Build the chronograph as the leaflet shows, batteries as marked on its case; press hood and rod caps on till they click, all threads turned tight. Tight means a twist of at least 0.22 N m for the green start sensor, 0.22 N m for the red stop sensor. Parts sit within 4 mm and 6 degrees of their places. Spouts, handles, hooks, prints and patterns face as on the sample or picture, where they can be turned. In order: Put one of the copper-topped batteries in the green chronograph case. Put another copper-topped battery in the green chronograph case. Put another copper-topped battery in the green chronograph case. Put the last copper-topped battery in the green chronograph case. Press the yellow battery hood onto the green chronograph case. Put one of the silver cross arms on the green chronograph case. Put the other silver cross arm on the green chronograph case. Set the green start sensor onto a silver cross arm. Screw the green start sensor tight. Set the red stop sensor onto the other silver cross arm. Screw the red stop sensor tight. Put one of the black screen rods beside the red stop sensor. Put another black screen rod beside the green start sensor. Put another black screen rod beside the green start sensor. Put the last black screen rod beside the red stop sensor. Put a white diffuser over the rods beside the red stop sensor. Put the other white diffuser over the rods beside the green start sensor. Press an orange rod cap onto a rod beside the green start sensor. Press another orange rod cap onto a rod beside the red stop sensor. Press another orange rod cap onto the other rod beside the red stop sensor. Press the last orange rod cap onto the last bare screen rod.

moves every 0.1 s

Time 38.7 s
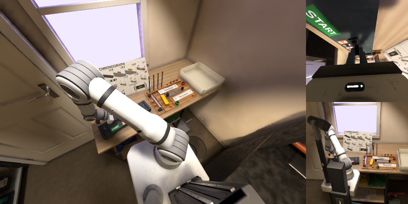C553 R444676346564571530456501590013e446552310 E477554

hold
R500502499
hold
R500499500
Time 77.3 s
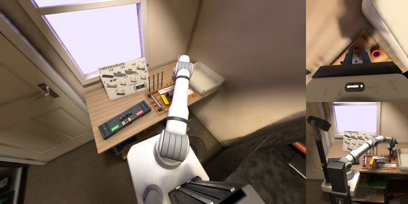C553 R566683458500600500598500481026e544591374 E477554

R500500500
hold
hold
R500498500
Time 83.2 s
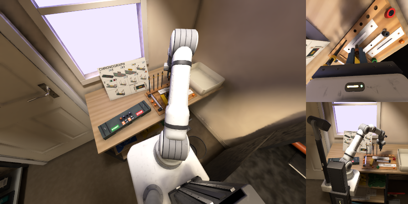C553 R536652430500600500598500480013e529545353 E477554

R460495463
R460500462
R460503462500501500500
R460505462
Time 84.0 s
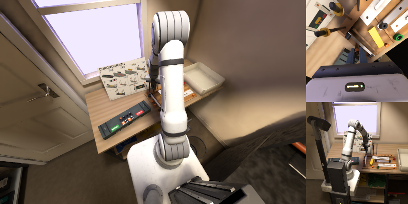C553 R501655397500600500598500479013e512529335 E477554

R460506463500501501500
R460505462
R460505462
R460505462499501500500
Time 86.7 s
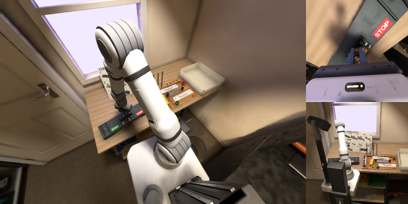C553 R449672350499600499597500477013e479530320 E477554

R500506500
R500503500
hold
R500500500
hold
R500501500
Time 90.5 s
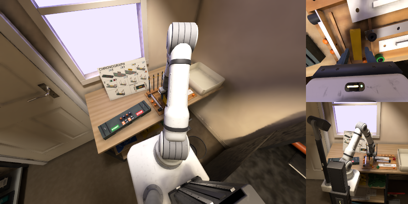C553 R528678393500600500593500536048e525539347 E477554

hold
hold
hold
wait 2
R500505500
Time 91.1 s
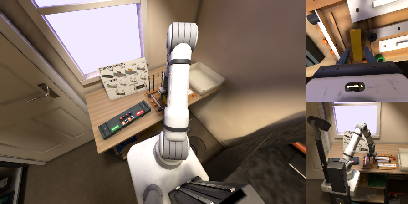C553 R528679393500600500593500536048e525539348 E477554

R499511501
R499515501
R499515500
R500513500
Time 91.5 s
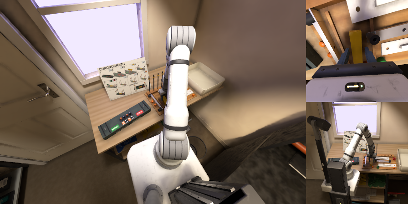C553 R528683394500600500593500536048e525543351 E477554

R500510500
R500506500
hold
hold
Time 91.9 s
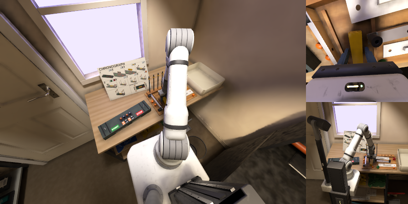C553 R528687394500600500593500536048e525545353 E477554

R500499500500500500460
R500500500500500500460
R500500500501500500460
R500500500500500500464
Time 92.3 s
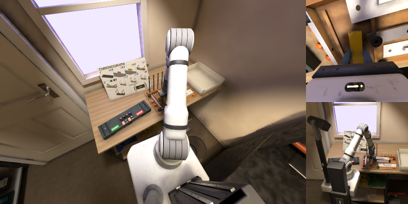C553 R528687394500600501593500536033e525545353 E477554

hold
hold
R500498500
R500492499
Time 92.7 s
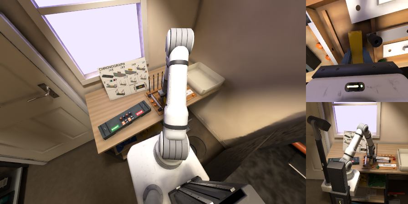C553 R528687394500600500593500536032e525545353 E477554

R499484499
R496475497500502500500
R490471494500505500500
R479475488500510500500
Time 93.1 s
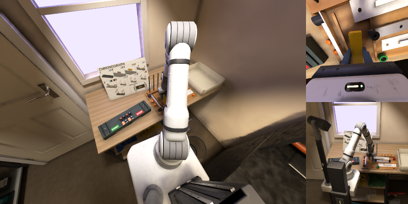C553 R525676392500600500595500530033e523538347 E477554

R469482482500514500500
R463485479500517500500
R462486478500518501500
R462486478500518501500
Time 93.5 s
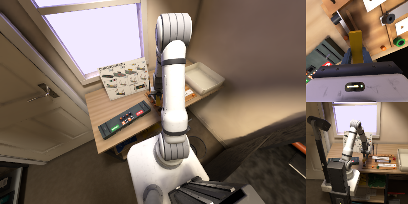C553 R509670383500600501600500506032e515531338 E477554

R462486478499518500500
R461486478499518500500
R462487477500519500500
R462489477500519501500
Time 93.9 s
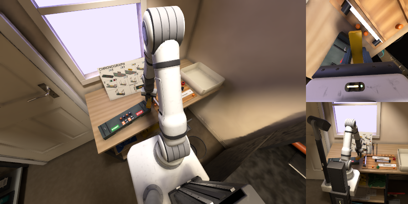C553 R494665375501600500598499481032e506526329 E477554

R461491477500518501500
R460494478499518500500
R460497477499518500500
R460499477500518501500
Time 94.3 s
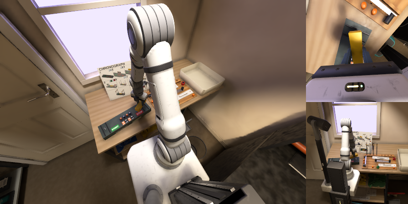C553 R475662364501600500588499453032e498524322 E477554

R460500477500519501500
R460500477500519501500
R460500478500518500500
R461500478500517500500
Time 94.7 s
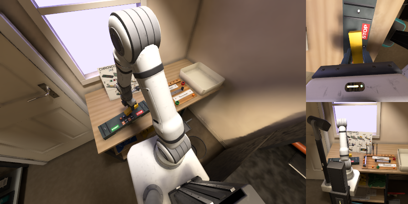C553 R457662354501600500572500431032e490524317 E477554

R464501479499516501500
R473505484499513501500
R483509490500509500500
R491511495
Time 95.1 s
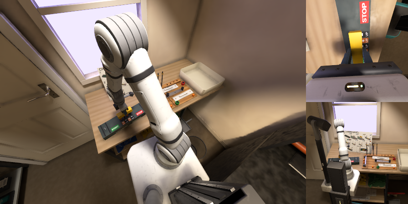C553 R447664348501600500560499420032e482526315 E477554

R497510499
R500506500500500501500
R500504500
hold
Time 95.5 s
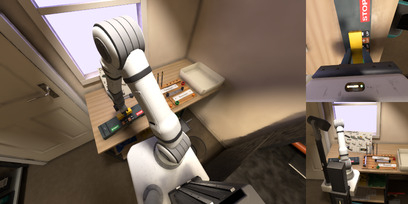C553 R446667348500600500559500419032e480528316 E477554

hold
hold
hold
hold
R501504501498500499500
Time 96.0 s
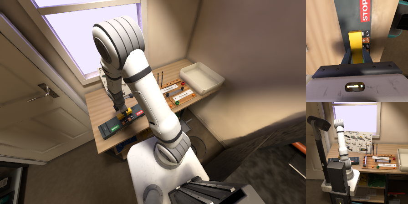C553 R446668348500600500559500420032e480528316 E477554

R501508502496500498500
R501513503495500498500
R501515502494500498500
R501513502495500499500
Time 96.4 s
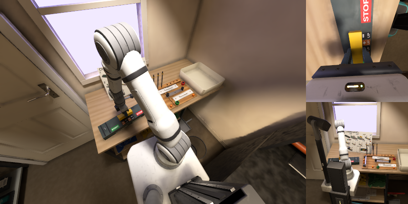C553 R447673349503600491559491420032e477532322 E477554

R500510502497500499500
R500507501498500499500
R500506499
R500504497500500500500
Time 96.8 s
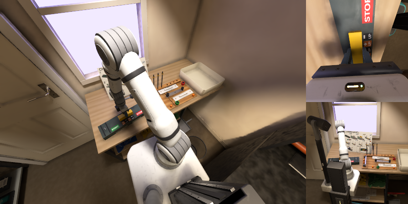C553 R447676350504599489559489420032e475535325 E477554

R500505495
R499505493
R500505492500500500500
R501506494505500502500
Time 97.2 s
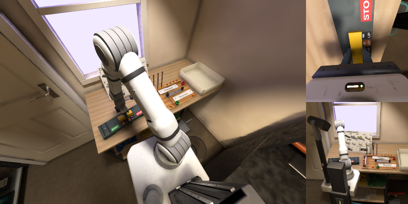C553 R446676348503600492559492420033e474535323 E477554

R501505497509500503500
R501503499506500502500
R501504501
hold
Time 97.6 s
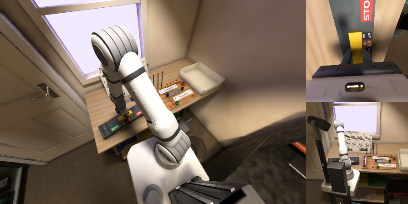C553 R446676348500600499559499419032e475533321 E477554

hold
hold
R501500501
R501496501
R501494500
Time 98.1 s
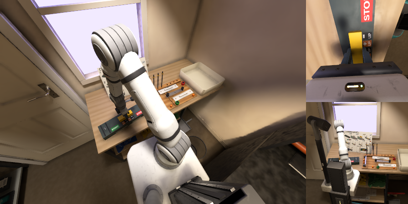C553 R447676348500600499559499419032e475533321 E477554

R501492500
R501494500
hold
R500499500
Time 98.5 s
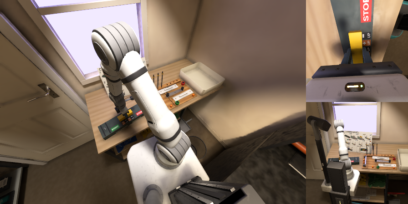C553 R447674348500600500559499419032e476532320 E477554

R500499500
hold
hold
hold
R500495501498500500500
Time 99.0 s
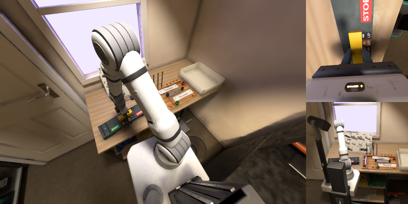C553 R447673348500600499559499420032e476532320 E477554

R500491501497500500500
R500495502495500499500
R500503502494500499500
R499509502495500499500
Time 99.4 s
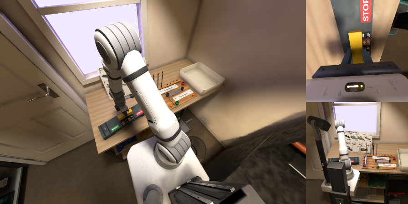C553 R447673349501600492559493420032e477532321 E477554

R500510502496500499500
R501509501
R500507500
R500504497
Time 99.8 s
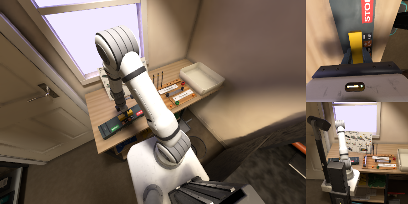C553 R447676350503599489559490420032e475535324 E477554

R499504495
R499504494
R499504493500500500500
R500505495505500501500
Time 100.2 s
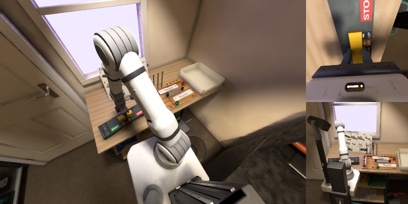C553 R446676348502600491559491420032e475535323 E477554

R501504497509500503500
R501502499506500503500
R501503501
R501503501500500499500
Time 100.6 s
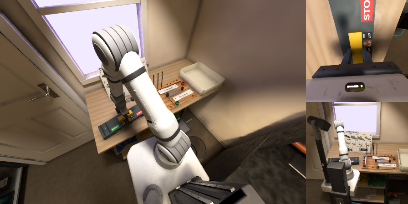C553 R446676348498600499559500420032e475533322 E477554

hold
hold
R500499500
R500495500
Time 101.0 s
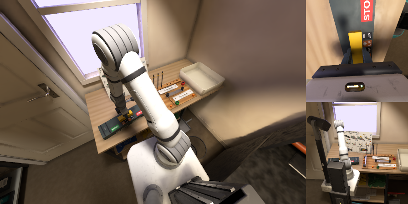C553 R446676348499600499559500419032e475533321 E477554

R501493500
R501492500
R500494500
hold
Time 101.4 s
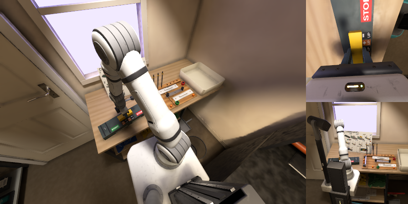C553 R447673348499600500559500419032e477531320 E477554

R500499500
hold
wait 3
R500495501498500500500
R500492501496500500500
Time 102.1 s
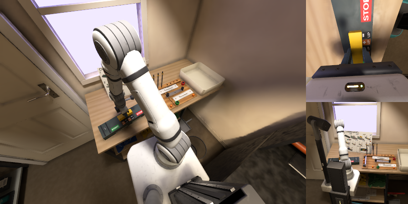C553 R447672348499600498559499419032e477531320 E477554

R500496502494500499500
R500504502494500498500
R500509502495500498500
R500510502496500499500
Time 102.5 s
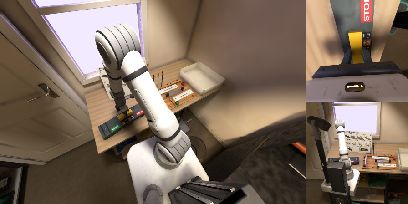C553 R447673349501600490559492420032e477533323 E477554

R501509501
R500507500
R500504497
R499504495
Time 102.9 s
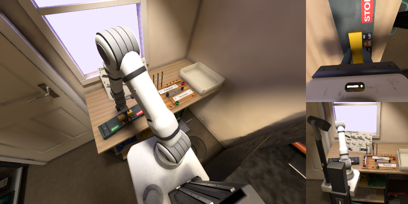C553 R446676349501599489559490420032e475535325 E477554

R499504493
R499504493500499500500
R501505496505499501500
R501504497509500503500
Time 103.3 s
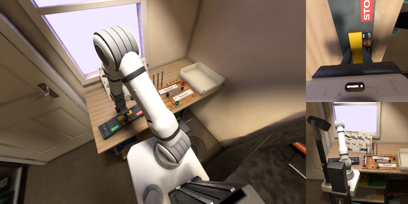C553 R446676348500600493560494420032e475534323 E477554

R501502498
R501503501501500500500
hold
R501503501501500500500
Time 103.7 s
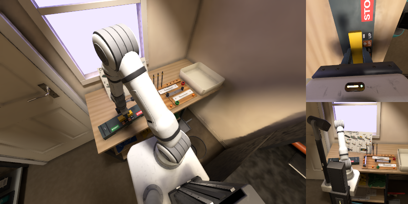C553 R446676348498600498560500420032e475533322 E477554

hold
hold
R501507500
R501512500
R501516500
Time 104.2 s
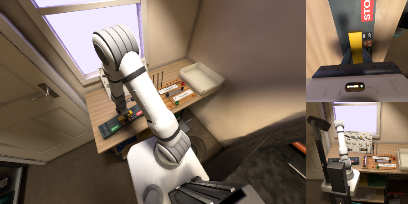C553 R446677348498600498560500420032e475534323 E477554

R501519500
R501520500
hold
R501519500
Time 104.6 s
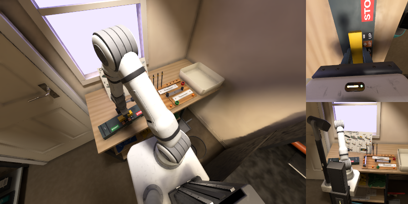C553 R446677349497600499559501420033e474534323 E477554

hold
R501517500
R501512500
R501507500
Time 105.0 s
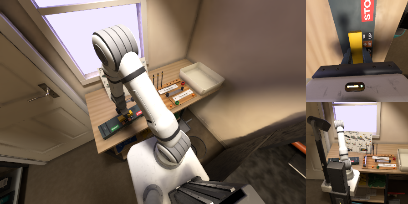C553 R446677348497600499559501420032e474534323 E477554

R501501500
R501497500
R501496500
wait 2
R501498500
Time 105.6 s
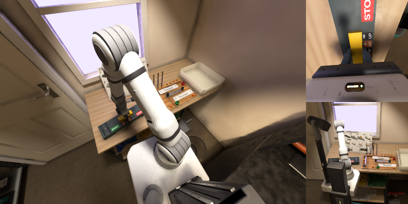C553 R447677348497600499559501420032e475533322 E477554

R501499500500500499512
hold
hold
hold
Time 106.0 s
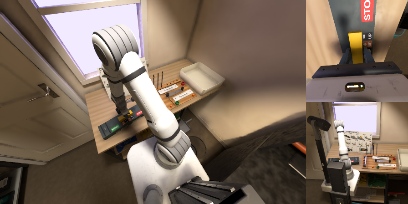C553 R447677348498600499559501420044e475533322 E477554

R500499500
R500493500
R501484500499499500494
R504478500498495499500
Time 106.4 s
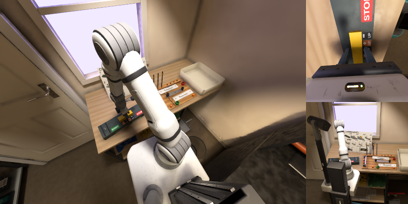C553 R447675348498600499560500420044e477531320 E477554

R508476501497490498500
R511481502496485497500
R513487502496483497500
R514490503495482497500
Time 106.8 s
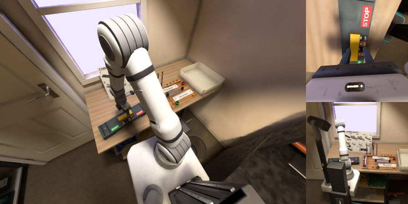C553 R451665349502600494574494434038e483527317 E477554

R514490503495482496500
R514490502495482496500
R514490502495482497500
R514490503495482497500
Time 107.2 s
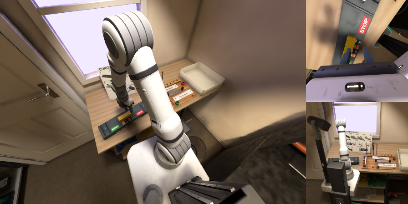C553 R457661349509599488588486454038e486526317 E477554

R514491503496482496500
R514493503496482496500
R514495503495482497500
R515497503495482497500
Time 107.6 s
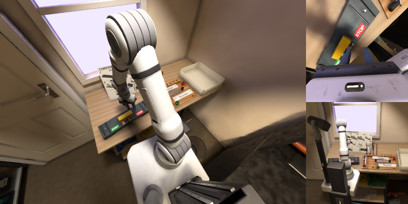C553 R463658351518597485596479484038e487525318 E477554

R515499503495482496500
R515501503495482496500
R515503504495483496500
R516505504496483497500
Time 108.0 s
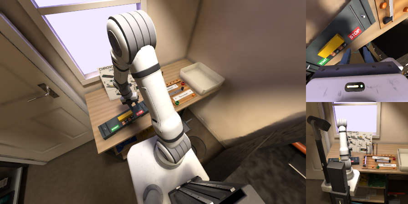C553 R470658352528595484596474511038e487527320 E477554

R516506504496482497500
R516506504495482496500
R516506504495482496500
R516506505496482497500
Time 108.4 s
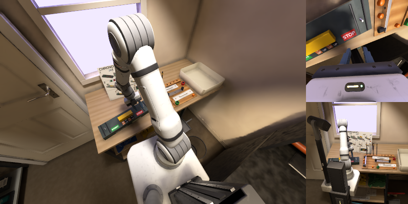C553 R477661354536592486588471538038e486528322 E477554

R516505504496482497500
R516506504495482496500
R515506505495482496500
R515506505496482497500
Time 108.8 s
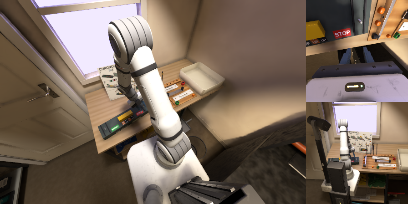C553 R484663356544589490572471563038e485530325 E477554

R515505505496482497500
R516506504495482497500
R515506505495482496500
R515506505496482496500
